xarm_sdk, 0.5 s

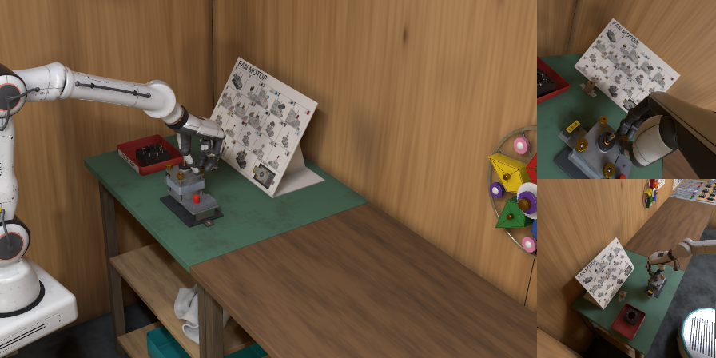R 648 -23 129, 4 1 -100, 100 -3 4, 6, tips 16 54 175, 35 79 178, 8 83 178, -14 61 79, -31 59 72. Camera -601 -1577 1217, 61 62 -49, 72 -69 2
arm.set_servo_cartesian([647.8, -23.1, 129.2, 177.8, -0.4, 88.3])
arm.set_gripper_position(37)
arm.move_thumb(16.4, 53.5, 174.6)
arm.move_index(34.6, 78.9, 178.2)
arm.move_middle(8.4, 82.7, 178.2)
arm.move_ring(-14.2, 61.2, 79.3)
arm.move_little(-31.2, 59.3, 72.3)

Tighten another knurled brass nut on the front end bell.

arm.set_servo_cartesian([647.5, -26.0, 132.4, 177.5, 0.1, 87.9])
arm.set_gripper_position(46)
arm.move_thumb(16.5, 52.5, 174.6)
arm.move_index(34.8, 79.8, 178.1)
arm.move_middle(8.2, 83.8, 178.2)
arm.move_ring(-14.4, 61.7, 79.0)
arm.move_little(-30.4, 58.9, 72.3)
